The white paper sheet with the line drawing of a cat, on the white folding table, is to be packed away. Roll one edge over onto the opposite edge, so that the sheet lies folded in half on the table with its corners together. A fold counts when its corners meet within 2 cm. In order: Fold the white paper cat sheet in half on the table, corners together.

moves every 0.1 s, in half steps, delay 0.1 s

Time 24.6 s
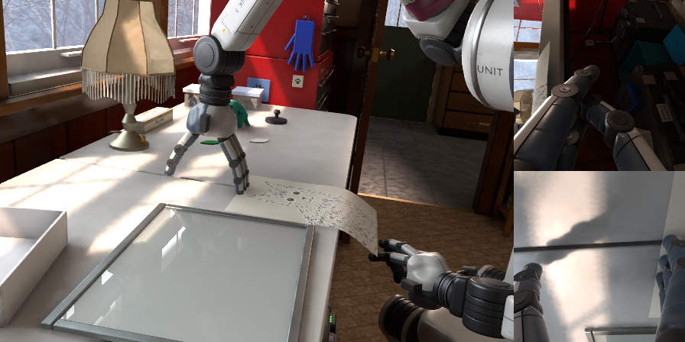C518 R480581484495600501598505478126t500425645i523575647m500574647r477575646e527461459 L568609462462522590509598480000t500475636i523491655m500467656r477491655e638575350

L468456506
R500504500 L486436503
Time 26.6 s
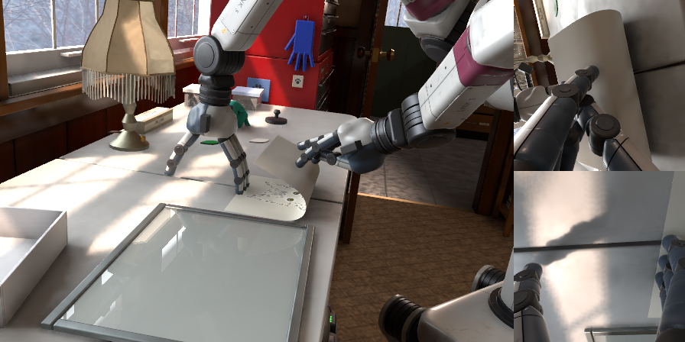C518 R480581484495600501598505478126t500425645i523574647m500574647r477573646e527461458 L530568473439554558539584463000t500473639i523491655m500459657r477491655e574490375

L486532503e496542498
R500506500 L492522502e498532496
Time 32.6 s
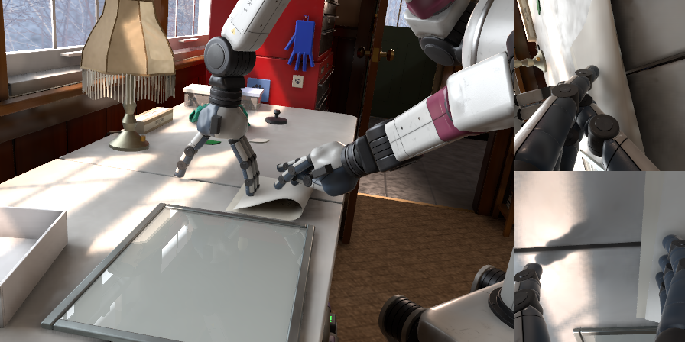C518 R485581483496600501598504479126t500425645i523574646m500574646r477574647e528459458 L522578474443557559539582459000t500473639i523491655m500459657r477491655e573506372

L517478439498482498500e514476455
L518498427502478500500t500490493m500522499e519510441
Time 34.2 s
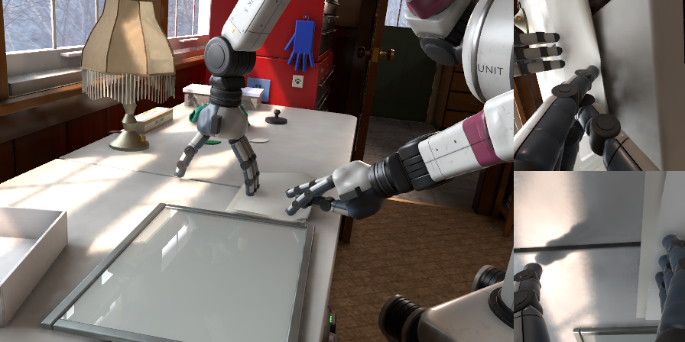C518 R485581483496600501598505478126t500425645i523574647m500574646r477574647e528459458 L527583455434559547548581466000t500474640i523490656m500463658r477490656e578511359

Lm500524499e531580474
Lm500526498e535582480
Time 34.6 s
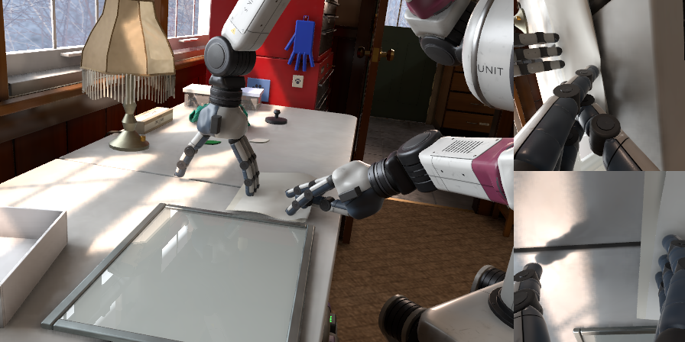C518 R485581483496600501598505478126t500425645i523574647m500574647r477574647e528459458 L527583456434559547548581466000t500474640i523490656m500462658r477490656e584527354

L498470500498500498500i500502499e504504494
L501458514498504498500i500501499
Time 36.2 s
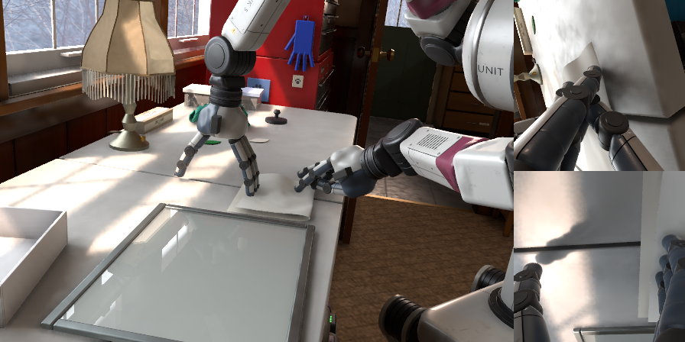C518 R485581483495600501598505478126t500425645i523574647m500574647r477574647e528459458 L533583483444558560539582458000t500476640i523493655m500464658r477491656e579534371

Ri500499501 Lt500486489i500500499m500524498
Rr500499500 Lt500488491i500499499
Li500499499m500525498
Ri500499500m500499500r500499500 Lt500487491i500498498m500521499
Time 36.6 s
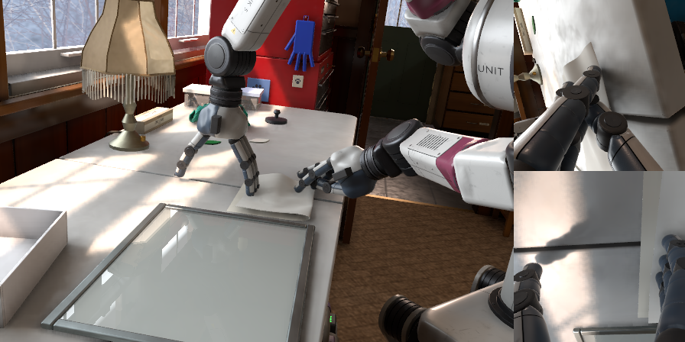C518 R485581483496600501598505478126t500425645i523574647m500574647r477574647e528459458 L533583483444558560539582458000t500476640i523493655m500465658r477491656e579535371

R500502500 Li500497498m500524498
R500488500 Lt500488492i500493498m500522499
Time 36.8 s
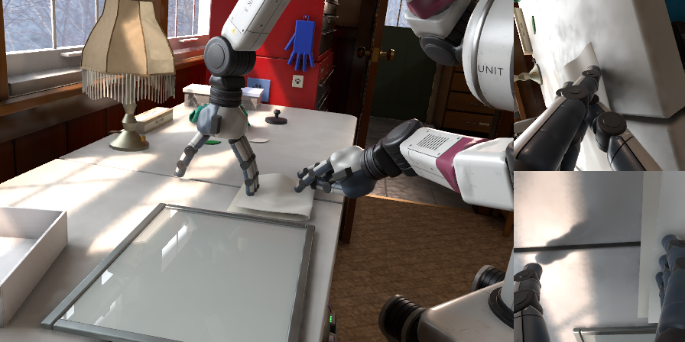C518 R485581483496600501598505479126t500425645i523574647m500574647r477574646e529459458 L533583483445558560539582458000t500476641i523492656m500464658r477491656e579535371

R498468500 Lm500526498
R498442504 Li500499501m500526498
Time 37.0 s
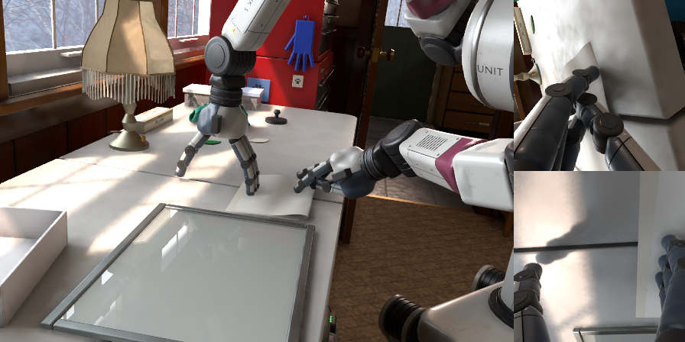C518 R485580483495600501598505478126t500425645i523573647m500574647r477573647e529458458 L533583483444558560540582458000t500476641i523490654m500464658r477490656e579535371

R497430512i500501500r500501500 Lt500489492i500503501r500502499
R493426522 Li500505501
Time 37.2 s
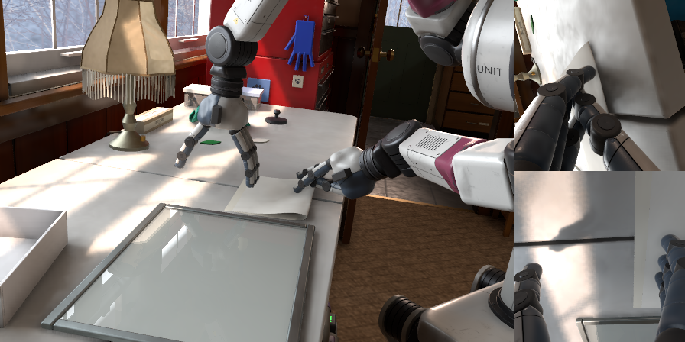C518 R485574483495600501598506479126t500425645i523573647m500573647r477573647e532455457 L533583483444558560539582458000t500476641i523486654m500464658r477489656e579535372

R489432527e521468513 L500502500t500490493i500505500r500502499
R489440527m500501500e515476513
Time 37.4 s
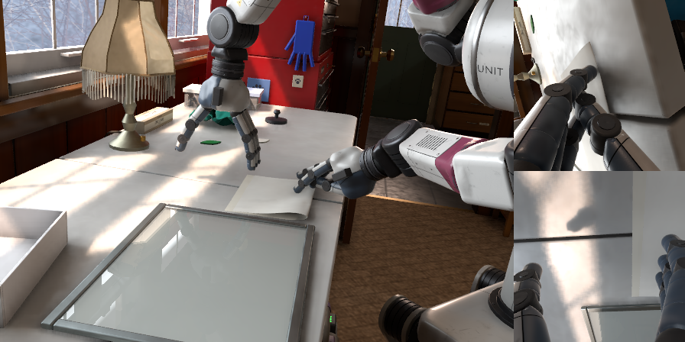C518 R484566485494600501597506478126t500425645i523574647m500573647r477574646e536451457 L533583483444558559539582458000t500476641i523489655m500464658r477490655e579535372

R491452524e511482511 Li500501500
R493464518e510486506
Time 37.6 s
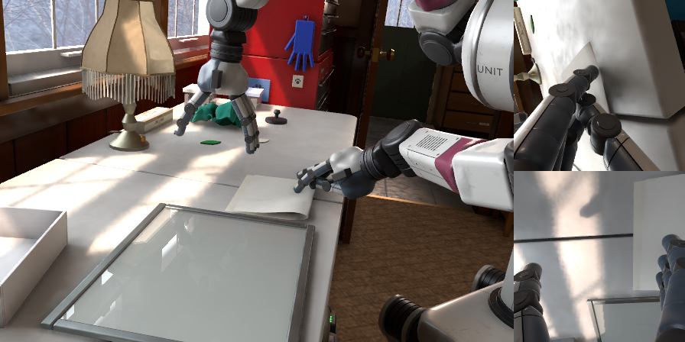C518 R483560488494600501597506478126t500425645i523574647m500574647r477574646e538448458 L533583483444558559539582458000t500476641i523490655m500464658r477490655e579535371

R495474514e506492504 Lr500502500
R498486508
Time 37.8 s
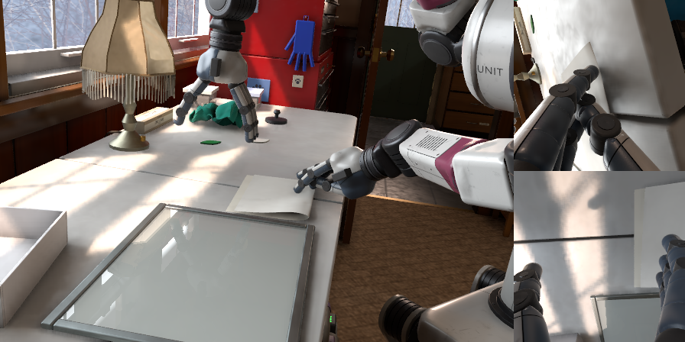C518 R482555490494600501597506478126t500425645i523574647m500575647r477574646e539446459 L533583483444558560539582458000t500476641i523490655m500464658r477490655e579535372

hold
Li500502500r500503499
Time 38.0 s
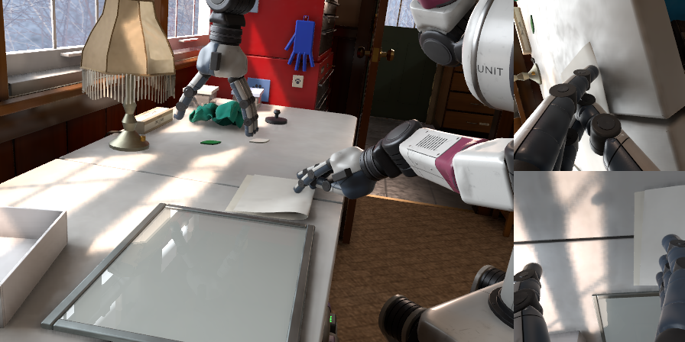C518 R482554491494600501597506478126t500425645i523574647m500575647r477574646e539446459 L533583483444558560539582458000t500476641i523490655m500464658r477490656e579535372

hold
hold
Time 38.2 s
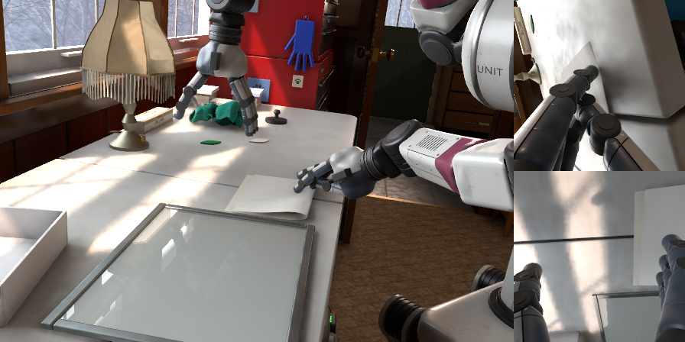C518 R482554491494600501597506478126t500425645i523574647m500575647r477574646e539446459 L533583483444558560539582458000t500476641i523490655m500464658r477490656e579535372

hold
Li500503500r500503500
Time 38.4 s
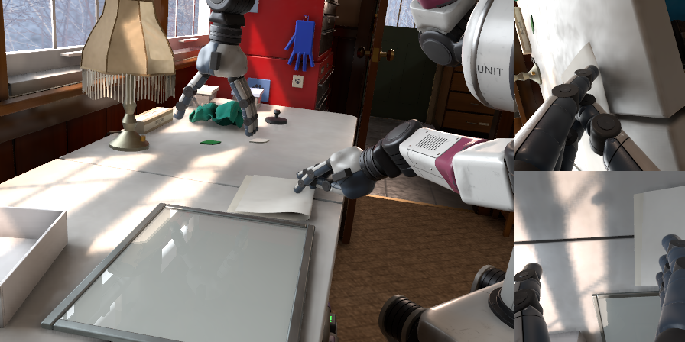C518 R482554491494600501597506478126t500425645i523574647m500575647r477574646e539446459 L533583483444558560539582458000t500476641i523490656m500464658r477490655e579535372

R498502500
hold
Li500502500r500504499
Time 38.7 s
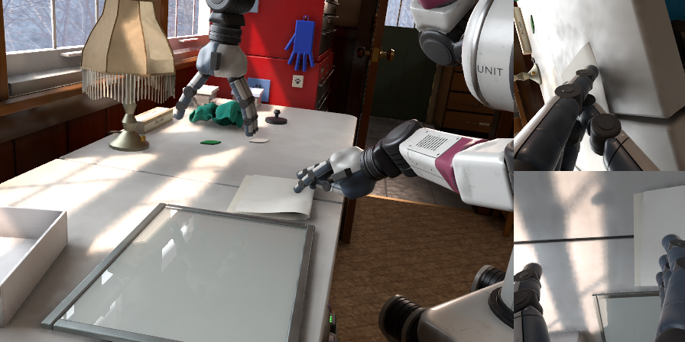C518 R482554491494600501597506479126t500425645i523574647m500575647r477574646e539446459 L533583483444558560539582458000t500476641i523490656m500464658r477490656e579535371

Li500501500
Li500499500
hold
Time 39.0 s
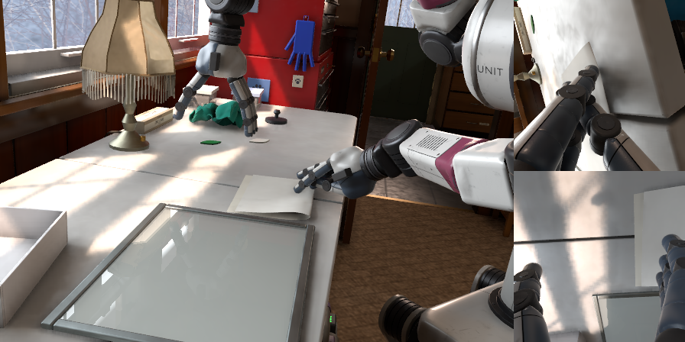C518 R482554491494600501597506478126t500425645i523574647m500575647r477574646e539446459 L533583483444558560539582458000t500476641i523490656m500464658r477491656e579535371

L500492500
L500474500i500502499
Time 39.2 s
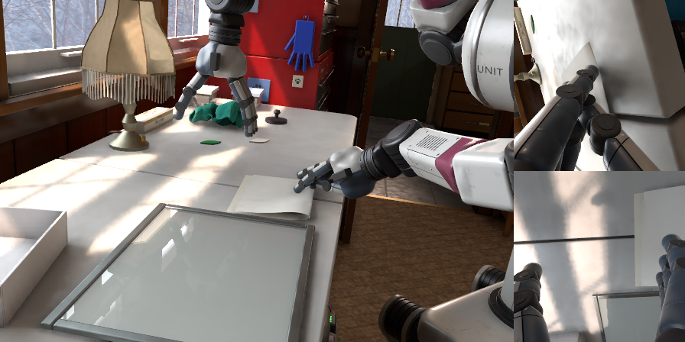C518 R482554491494600501597506478126t500425645i523574647m500575647r477574646e539446459 L533583483444558560539582458000t500476641i523490656m500464658r477490656e579535371

L500450492i500502499r500502499
L505434480r500498500e493454476
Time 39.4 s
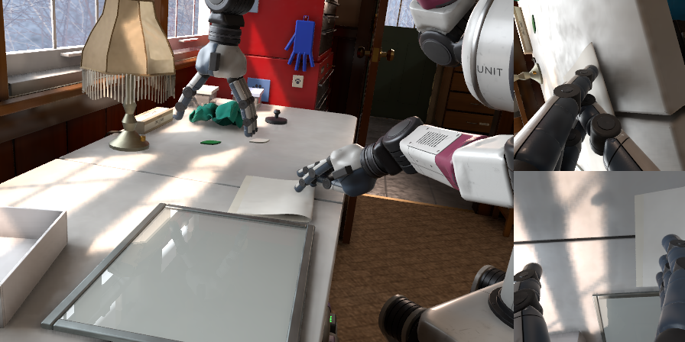C518 R482554491494600501597506478126t500425645i523574647m500575647r477574646e539446459 L533581483444558559540581458000t500476641i523490656m500464658r477493655e579533371

L508430464i500499500e500450460
R500502498 L512434451e507450448
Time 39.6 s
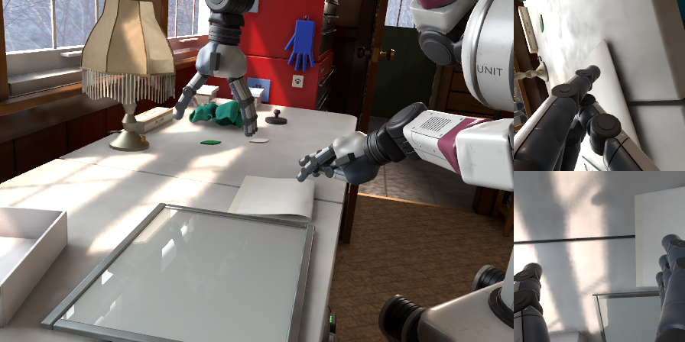C518 R482554491494600501597506478126t500425645i523574647m500575647r477574646e539446459 L533574481444558559540581458000t500476641i523492655m500464658r477494655e578528369

L513442447e511452444
L510452452t500490492m500524499e512460453
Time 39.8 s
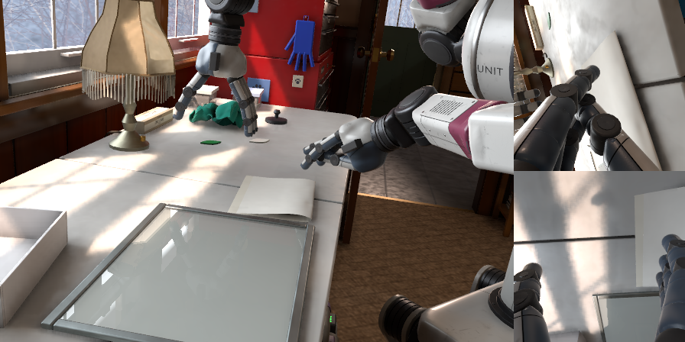C518 R482554491494600501597506478126t500425645i523574647m500575647r477574646e539446459 L535567476444558559540581458000t500476641i523491655m500464658r477492655e578523363

L508462464t500491491e512466463
L507472472500500498500m500524499e511474473
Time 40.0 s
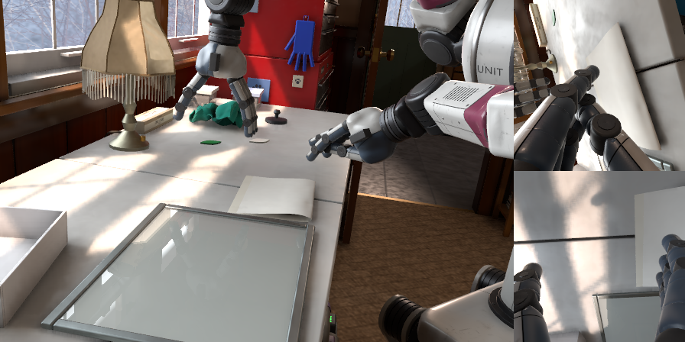C518 R482554491494600501597506478126t500425645i523574647m500575647r477574646e539446459 L536562471444558559540581458000t500476641i523491655m500464658r477491655e580518358

L505484484t500489489m500523499
L500494494m500521499
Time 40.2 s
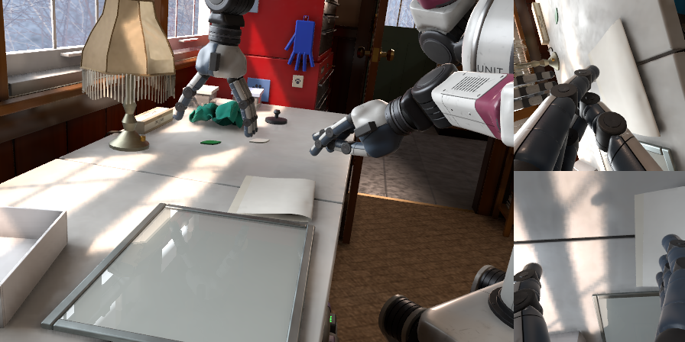C518 R482554491494600501597506478126t500425645i523574647m500575647r477574646e539446459 L537558468444558559540581458000t500478642i523491655m500465658r477491655e581515355

Lt500487487
Lm500519499
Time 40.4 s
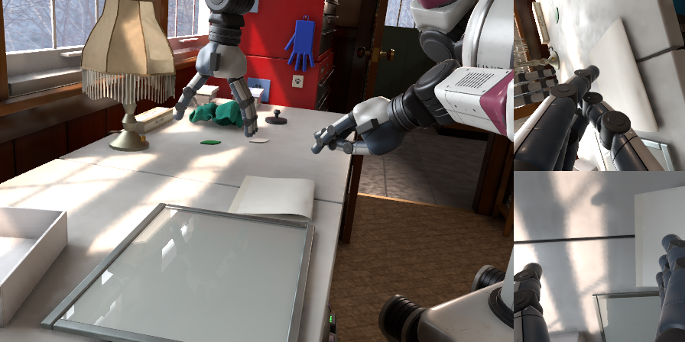C518 R482554491494600501597506478126t500425645i523574647m500575647r477574646e539446459 L537558467445558559540581458000t500479642i523491655m500466658r477491655e581515354

Lt500485486
Lt500484485m500518499
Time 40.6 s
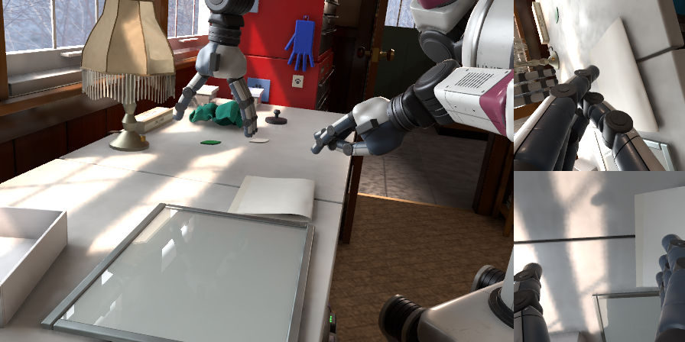C518 R482554491494600501597506478126t500425645i523574647m500575647r477574646e539446459 L537558467445558559540581458000t500479641i523491655m500467658r477491655e581515354

Lt500487488
Lt500486488m500517499
Lt500488490
Lt500487489m500516498
Lt500489490m500516498
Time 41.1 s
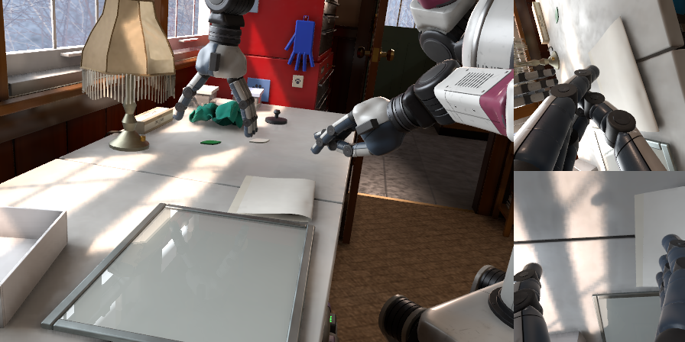C518 R482554491494600501597506478126t500425645i523574647m500575647r477574646e539446459 L537558467445558559540581458000t500481641i523491655m500467658r477491655e581515354

Lm500509499
Lt500486488m500514497
Lt500488491m500508498
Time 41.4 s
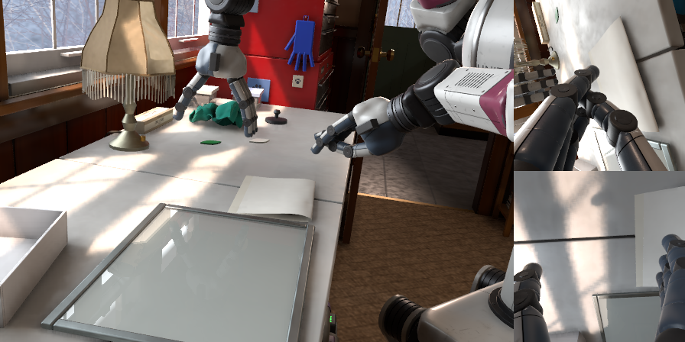C518 R482554491494600501597506478126t500425645i523574647m500575647r477574646e539446459 L537558467445558559540581458000t500482641i523491655m500468658r477491655e581515354

Lt500486489m500513497
Lt500490491m500514497
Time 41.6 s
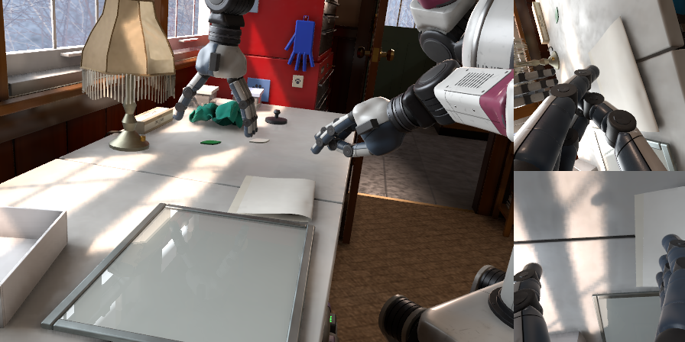C518 R482554491494600501597506478126t500425645i523574647m500575647r477574646e539446459 L537558467445558559540581458000t500478639i523491655m500469657r477491655e581515354

Lt500491492m500518497
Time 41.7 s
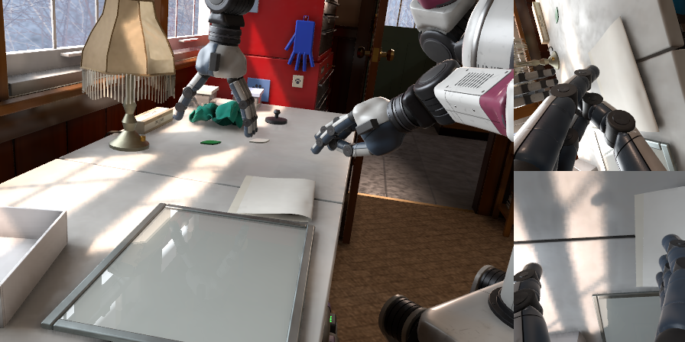C518 R482554491494600501597506478126t500425645i523574647m500575647r477574646e539446459 L537558467445558559540581458000t500477638i523491655m500469656r477491655e581515354

Lt500492493m500516498
Lt500491491m500512499
Lm500512500
Lt500489489
Lt500492492
hold
Lt500493493m500515498
Lt500491492m500513499
Lt500492493m500515498
Lt500491492
Lt500492492m500512500
Lt500490491m500512500
Lt500491492
Lt500490491
Lm500513499
Lt500491492
Lt500492493
Lt500490491m500513498
done
